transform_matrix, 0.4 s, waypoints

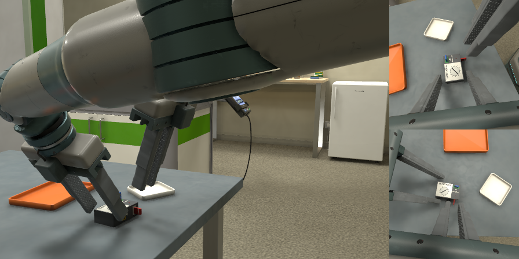R 766 109 75, 34 2 -94, 7 -100 0, 18. L 811 166 31, 3 -58 -82, -100 -6 0, 60. Camera 312 647 285, 54 -83 -17, -84 -54 0
right matrix: 0.937 0.071 0.341 0.766 0.067 -0.997 0.023 0.109 0.342 0.001 -0.940 0.075; gripper: 0.018
left matrix: 0.048 -0.998 0.033 0.811 -0.816 -0.058 -0.575 0.166 0.576 0.001 -0.817 0.031; gripper: 0.060

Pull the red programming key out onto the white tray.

right matrix: 0.937 0.063 0.344 0.765 0.062 -0.998 0.012 0.108 0.344 0.010 -0.939 0.050
left matrix: 0.049 -0.998 0.031 0.812 -0.814 -0.057 -0.578 0.159 0.579 0.003 -0.815 0.021; gripper: 0.020
